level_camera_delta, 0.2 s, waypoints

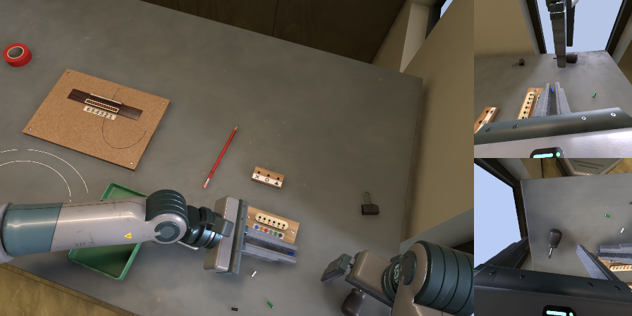R 246 676 51, 0 100 0, -86 0 51, 128. L 119 695 130, 86 50 -13, -15 0 -99, 12. Camera 716, 3 90 43, 100 -3 0

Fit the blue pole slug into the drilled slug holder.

R500500500 L501503500
